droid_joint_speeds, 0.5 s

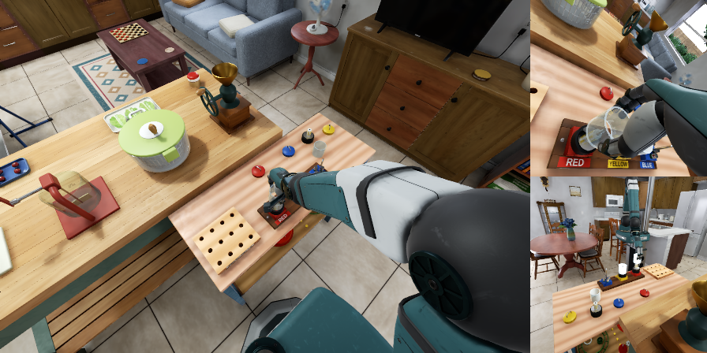R joints -67 23 124 -5 0, 244 473 164, 0 1 -100, 39 92 1, 48, tips 15 13 125, 24 76 125, 7 77 125. Torso joints 726. Base. Head 50 57. Camera -15 227 805, 35 42 -84, 77 -64 0

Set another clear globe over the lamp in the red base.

[0.00, 0.18, 0.00, -0.18, 0.00, 0.65, 0.000, 0.000, 0.000, 0.000, 0.000, 0.000, 0.000, 0.000, 0.000, 0.000, 0.000, 0.000, 0.000, 0.00, 0.00]
